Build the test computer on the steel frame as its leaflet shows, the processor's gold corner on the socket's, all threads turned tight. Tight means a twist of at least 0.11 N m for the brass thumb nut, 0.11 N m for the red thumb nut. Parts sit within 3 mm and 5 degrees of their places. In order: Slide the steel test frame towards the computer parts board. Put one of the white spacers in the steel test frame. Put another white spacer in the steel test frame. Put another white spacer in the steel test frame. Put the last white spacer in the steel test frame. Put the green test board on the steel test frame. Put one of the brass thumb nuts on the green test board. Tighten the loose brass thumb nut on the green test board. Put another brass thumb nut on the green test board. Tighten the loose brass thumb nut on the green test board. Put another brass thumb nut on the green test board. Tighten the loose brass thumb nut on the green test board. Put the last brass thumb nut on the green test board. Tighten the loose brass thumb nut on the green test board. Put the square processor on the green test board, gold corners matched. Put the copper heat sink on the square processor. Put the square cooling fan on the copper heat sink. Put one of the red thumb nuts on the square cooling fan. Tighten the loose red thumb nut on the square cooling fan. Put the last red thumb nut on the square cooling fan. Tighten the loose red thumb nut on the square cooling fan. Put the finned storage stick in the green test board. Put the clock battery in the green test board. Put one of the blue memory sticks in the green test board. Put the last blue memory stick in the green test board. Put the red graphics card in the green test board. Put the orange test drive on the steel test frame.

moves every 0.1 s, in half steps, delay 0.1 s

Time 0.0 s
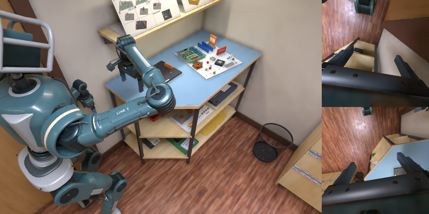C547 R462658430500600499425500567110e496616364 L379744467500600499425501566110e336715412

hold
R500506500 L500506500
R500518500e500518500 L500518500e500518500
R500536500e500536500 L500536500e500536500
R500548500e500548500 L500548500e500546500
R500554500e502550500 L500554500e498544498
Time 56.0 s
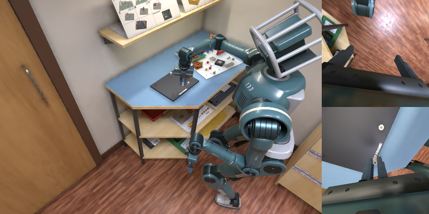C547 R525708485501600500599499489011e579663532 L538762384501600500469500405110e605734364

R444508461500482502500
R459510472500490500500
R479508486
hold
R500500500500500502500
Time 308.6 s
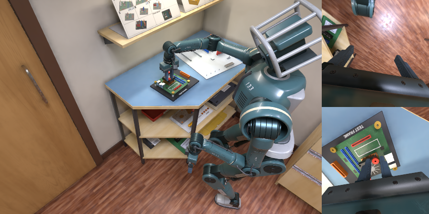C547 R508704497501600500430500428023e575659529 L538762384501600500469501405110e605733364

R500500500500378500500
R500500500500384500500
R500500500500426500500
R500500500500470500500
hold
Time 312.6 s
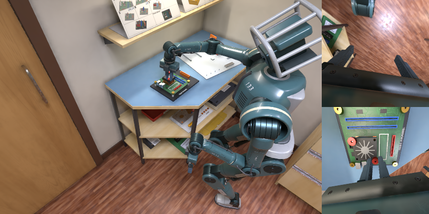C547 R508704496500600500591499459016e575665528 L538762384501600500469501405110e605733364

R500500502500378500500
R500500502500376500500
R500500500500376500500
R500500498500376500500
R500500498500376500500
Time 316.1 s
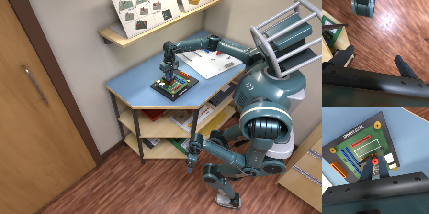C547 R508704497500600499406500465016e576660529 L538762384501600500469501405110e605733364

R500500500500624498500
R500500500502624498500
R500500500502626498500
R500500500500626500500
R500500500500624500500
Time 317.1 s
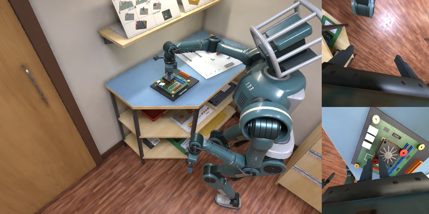C547 R509704496500600500529500596016e575662529 L538762384501600500469501405110e605733364

R500500502500626500500
R500500502502624500500
R500500502502626500500
R500500502502626498500
R500500502500624498500
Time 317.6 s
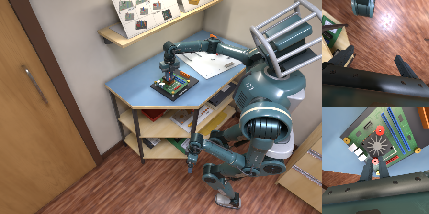C547 R508704496500600500599500516016e575664528 L538762384501600500469501405110e605733364

R500500502500618498500
R500500502500602498500
R500500502502564498500
R500500502500526498500
hold
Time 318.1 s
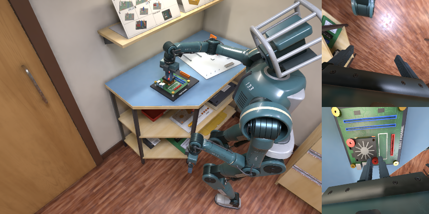C547 R508704496501600500580499440016e575665528 L538762384501600500469501405110e605733364

R500500502500500500500
hold
hold
R500500502500476500510
R500500502500448500507
R500500500500414500500
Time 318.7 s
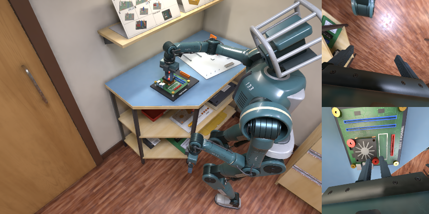C547 R508704497501600500585499447026e575665528 L538762384501600500469501405110e605733364

R500500498500392500500
R500500500500380500500
R500500500500378500500
R500500500500376502500
R500500500498376500500
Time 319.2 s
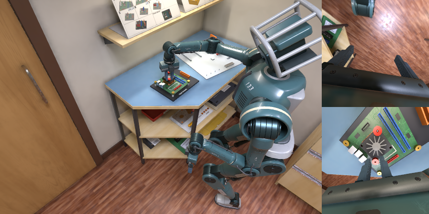C547 R508704497501600500586499551023e575663528 L538762384501600500469501405110e605733364

R500500500498378500500
R500500500500378500500
R500500500500376502500
R500500500500376500500
R500500500500378500500
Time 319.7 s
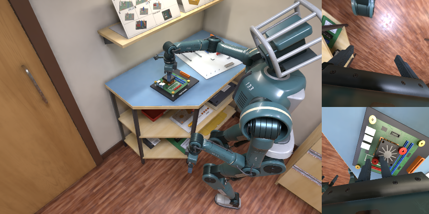C547 R508704497501600500493500600023e575662529 L538762384501600500469501405110e605733364

R500500498500378500500
R500500500498376500500
R500500500498376500500
R500500500500378500500
R500500500500378502500
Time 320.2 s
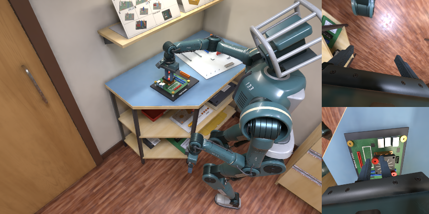C547 R508704497501600500408501540023e575660529 L538762384501600500469501405110e605733364

R500500500500378500500
R500500500500378500500
R500500498500376500500
R500500500498376500500
R500500500498378500500
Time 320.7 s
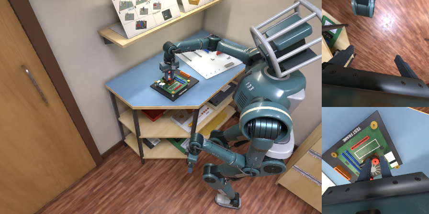C547 R508704497501600500423500436023e576659529 L538762384501600500469501405110e605733364

R500500500500378500500
R500500500500376500500
R500500500500384500500
R500500500500426500500
R500500500500472500500
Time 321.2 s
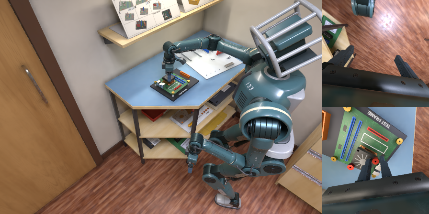C547 R508704497501600500505500400023e575659529 L538762384501600500469501405110e605733364

hold
R500500500500500500500
R500500500500504500485
R500500500500524500500
R500500500500550500500
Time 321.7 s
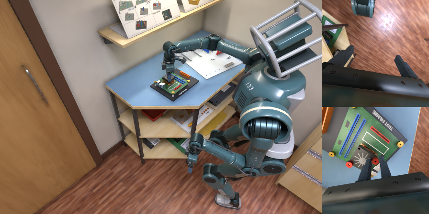C547 R508704497501600500508500400018e575659529 L538762384501600500469501405110e605733364

R500500502500582500500
R500500502500608500500
R500500502502622500500
R500500502502626500500
R500500500500626500500
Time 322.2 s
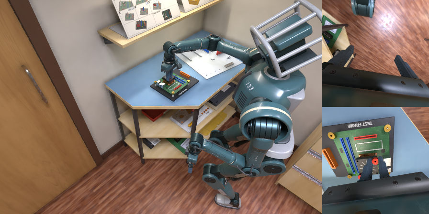C547 R508704497501600500430500428016e576659529 L538762384501600500469501405110e605733364

R500500502500624498500
R500500502500624498500
R500500502502624498500
R500500502502624500500
R500500502502624500500
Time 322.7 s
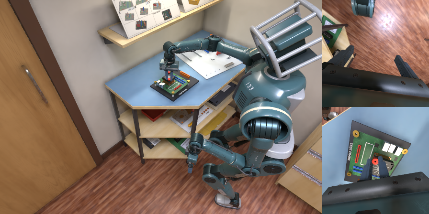C547 R508704497501600500409501541016e575661529 L538762384501600500469501405110e605733364

R500500502500626500500
R500500502500624500500
R500500502500626498500
R500500502500624498500
R500500502500626498500
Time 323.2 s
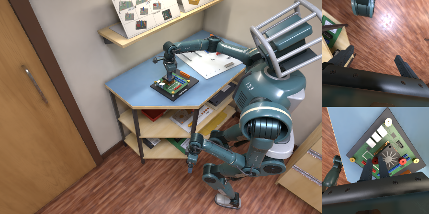C547 R508704497501600500485501599016e575662529 L538762384501600500469501405110e605733364

R500500502500626500500
R500500502502626500500
R500500502502626500500
R500500502500624498500
R500500502500626498500
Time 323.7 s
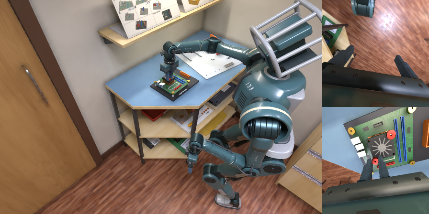C547 R508704496500600500582500557016e575663528 L538762384501600500469501405110e605733364

R500500502502626498500
R500500502502624498500
R500500502502618500500
R500500502502602500500
R500500502500564500500
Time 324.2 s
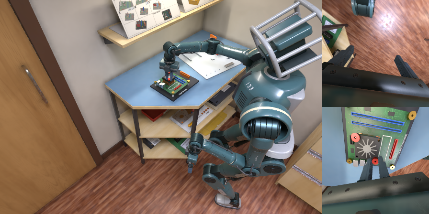C547 R508704496501600500585499448016e575665528 L538762384501600500469501405110e605733364

R500500502500526500500
hold
hold
R500500502500476500510
R500500502500448500507
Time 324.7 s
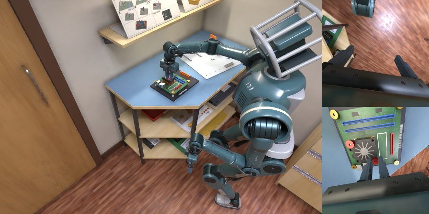C547 R508704497501600500582499443020e575665528 L538762384501600500469501405110e605733364

R500500500500414500500
R500500498500392500500
R500500498500380500500
R500500500500378500500
R500500500500376500500
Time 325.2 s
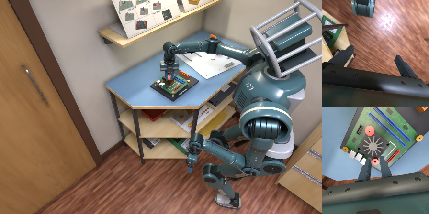C547 R508704497501600500598499521023e575664528 L538762384501600500469501405110e605733364

R500500500500378500500
R500500500500378500500
R500500500498378500500
R500500500498376500500
R500500500500376502500
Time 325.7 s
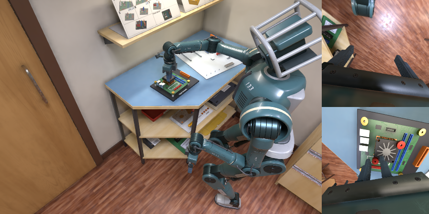C547 R509704497501600500515500599023e575662528 L538762384501600500469501405110e605733364

R500500500500378502500
R500500500500378500500
R500500500500376500500
R500500500500376500500
R500500500500378500500
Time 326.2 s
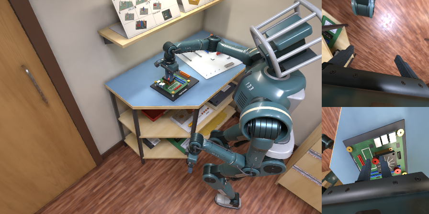C547 R509704497501600500419500559023e575661529 L538762384501600500469501405110e605733364

R498500500498378500500
R498500500498376500500
R500500500500378500500
R502500500500376500500
R500500500500376500500
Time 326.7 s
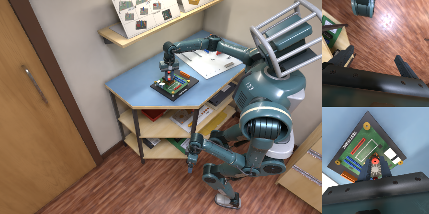C547 R508704497501600500411501455023e575660529 L538762384501600500469501405110e605733364

R500498500500378500500
R500498500500378500500
R500500498500376500500
R500502500500384500500
R500500500500426500500
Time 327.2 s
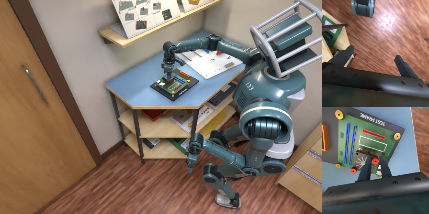C547 R508704497501600500498500400023e575659529 L538762384501600500469501405110e605733364

R500500500500470500500
R500500500
hold
R500500500500504500485
R500500500500524500500
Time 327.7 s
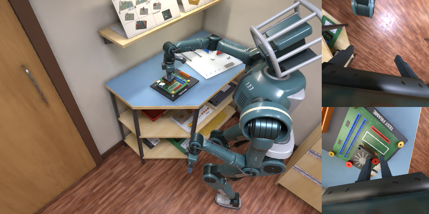C547 R508704497501600500510500401021e575659529 L538762384501600500469501405110e605733364

R500500500500550500500
R500500502500584500500
R500500502500608500500
R500500500500622500500
R500500500500626500500
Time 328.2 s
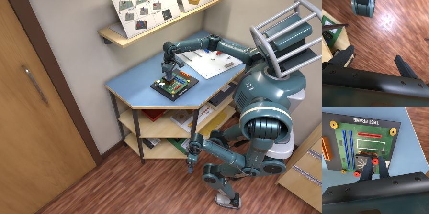C547 R508704497501600500439500421016e575659529 L538762384501600500469501405110e605733364

R500500500500626500500
R500500500500624500500
R500500500500624500500
R500500500500620500500
R500500500500592500500
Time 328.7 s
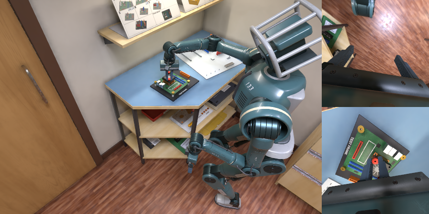C547 R508704497501600500402501518015e576660529 L538762384501600500469501405110e605733364

R500500500500562500500
R500500500500546500500
R500500500500542500500
R500500500500542500500
R500500500500546500500
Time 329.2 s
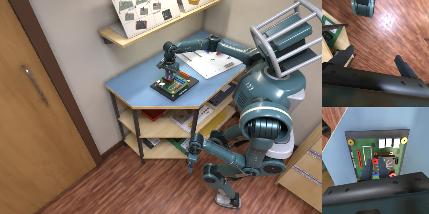C547 R509704497500600500420501560015e576661529 L538762384501600500469501405110e605733364

R498500500500574500500
R498500500500598498500
R498500500500590500500
R498500500500562500500
R498500500500546500500
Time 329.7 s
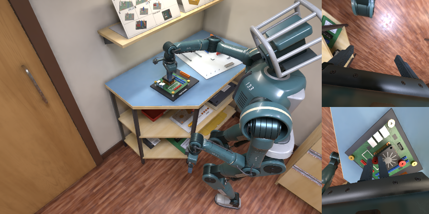C547 R509704497501600500470501595015e575662529 L538762384501600500469501405110e605733364

R498500500500542500500
R498500502500542500500
R498500502500540500500
R498500502500534500500
R498500502500526500500
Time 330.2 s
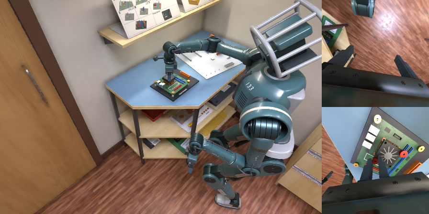C547 R509704496501600499509500600015e575662528 L538762384501600500469501405110e605733364

R498500502500520500500
R498500502500520500500
R498500502500520500500
R498500502500522500500
R498500502502534500500
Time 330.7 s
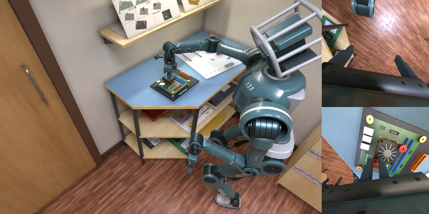C547 R509704496501600499527500596015e575662528 L538762384501600500469501405110e605733364

R498500502502550500500
R498500502502558500500
R498500502500556500500
R498500502500544502500
R498500502500530502500
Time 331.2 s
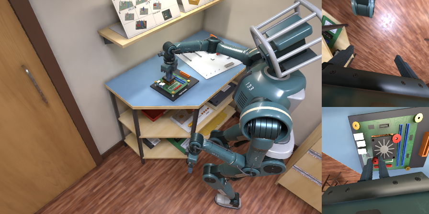C547 R509704496501600499563500578015e575663528 L538762384501600500469501405110e605733364

R498500502500522500500
R498500502500520500500
R498500502500520500500
R498500502502520500500
R498500502502520500500
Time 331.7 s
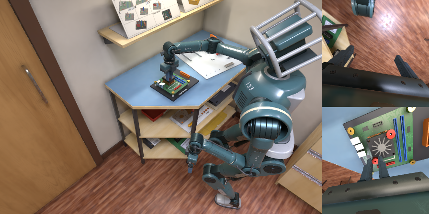C547 R509704496501600499578500563015e575663528 L538762384501600500469501405110e605733364

R498500502500520500500
R500500502500520500500
R500500502500520500500
R500500502500520500500
R498500502500524500500
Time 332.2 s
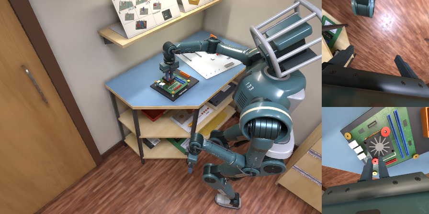C547 R509704496501600499588499548015e575664528 L538762384501600500469501405110e605733364

R498500502502536500500
R498500502502548500500
R500500500500500500500
hold
hold
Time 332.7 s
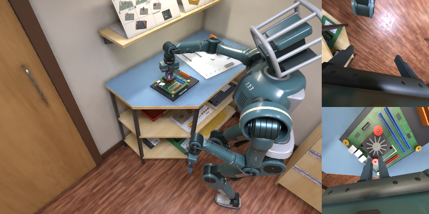C547 R508704497501600499593499537016e575664528 L538762384501600500469501405110e605733364

hold
hold
R500500500500498500510
R500500500500500500508
R500500500500500500500
R500488500
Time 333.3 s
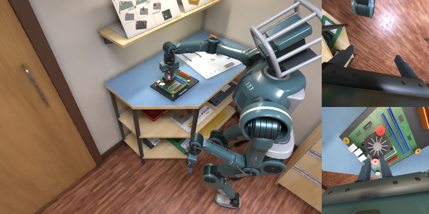C547 R508704496501600499593499538023e575664528 L538762384501600500469501405110e605733364

R502468500
R517452509e511462515
R540446522500498500500e533448537
R570460540e565460556
R595488554500496500540e586486567
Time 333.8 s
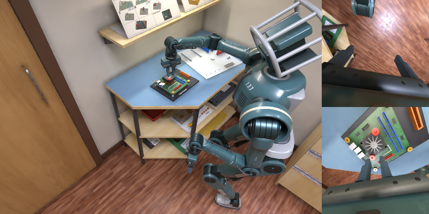C547 R512696499501600500592499539023e578657531 L538762384501600500469501405110e605733364

R610512562500494500540
R616522566500494498540
R614524564500494498540
R614526564500494498540
R616528566500494500536
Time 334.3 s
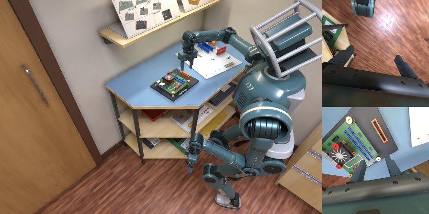C547 R539697514501600500591499542056e605657547 L538762384501600500469501405110e605733364

R616528566500494500500
R614526566500494498500
R614524564500496498500
R614526564500496500500
R616526566500494500500
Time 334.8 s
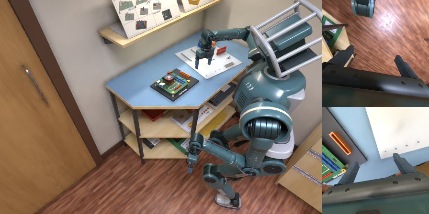C547 R572705532500600499588500547092e649656549 L538762384501600500469501405110e605733364

R614526566500494498500
R612524566500496498500e614482448
R612526564502496500500
R614526564502494500500
R606526559
